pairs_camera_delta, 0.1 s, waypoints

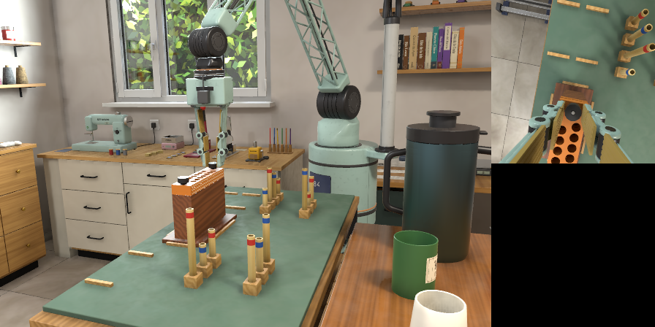R -99 -16 1297, 3 98 21, 96 3 -29, 33. Base. Camera 453, -3 -98 -20

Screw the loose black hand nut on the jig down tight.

position x=+0 y=-1 z=+0 rotation rx=+0.0 ry=+0.4 rz=+0.1 grip=+7 | base forward=+0 left=+0 turn_left=+0.0
